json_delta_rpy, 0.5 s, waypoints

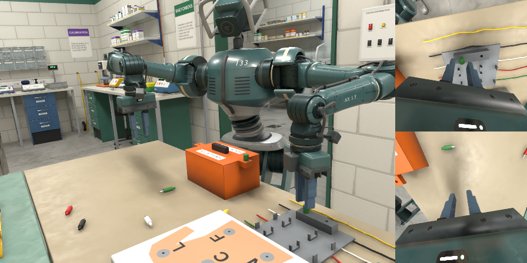R 475 -121 170, -1 -1 -100, 94 -35 -1, 26. L 474 390 58, 0 1 -100, 67 74 1, 27. Base. Camera 1104 567 383, -78 -58 -24, -58 81 -7

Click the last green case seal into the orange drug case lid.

{"right": {"position": {"x": 0.1, "y": 0.2, "z": 0.1}}, "left": {"position": {"x": 0.1, "y": 0.1, "z": -8.5}, "rotation": {"roll": 0.0, "pitch": -0.1, "yaw": -0.2}, "grip": 0.00}, "base": {"forward": 0.0, "left": 0.1, "turn_left": 0.0}}
